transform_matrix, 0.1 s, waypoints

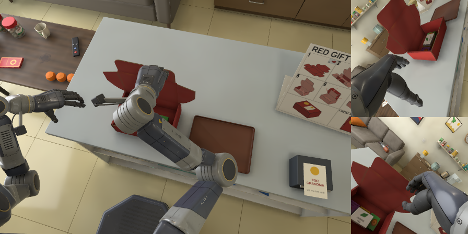R 538 -54 320, 29 3 -96, 95 13 29, 31, tips 15 24 124, 21 70 125, 4 70 125, -12 70 122, -28 72 109. L 443 269 154, 11 -10 -99, -70 70 -15, 96, tips 15 12 123, 21 -106 124, 4 -106 125, -12 -107 121, -28 -104 102. Base. Camera 202 -251 952, 37 14 -92, 26 -96 -4
right matrix: -0.129 0.950 0.286 0.538 0.992 0.125 0.030 -0.054 -0.007 0.287 -0.958 0.320; gripper: 0.031; thumb: 0.015 0.024 0.124; index: 0.021 0.070 0.125; middle: 0.004 0.070 0.125; ring: -0.012 0.070 0.122; little: -0.028 0.072 0.109
left matrix: -0.708 -0.698 0.105 0.443 -0.706 0.700 -0.103 0.269 -0.002 -0.147 -0.989 0.154; gripper: 0.096; thumb: 0.015 0.012 0.123; index: 0.021 -0.106 0.124; middle: 0.004 -0.106 0.125; ring: -0.012 -0.107 0.121; little: -0.028 -0.104 0.102
base: 0.000 0.000 0.000

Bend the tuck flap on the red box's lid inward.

right matrix: -0.210 0.918 0.335 0.595 0.976 0.217 0.017 -0.024 -0.057 0.331 -0.942 0.334; thumb: 0.015 0.023 0.125; middle: 0.005 0.070 0.126; little: -0.027 0.072 0.109
left matrix: -0.714 -0.693 0.102 0.444 -0.700 0.706 -0.110 0.269 0.004 -0.149 -0.989 0.154; little: -0.028 -0.105 0.102
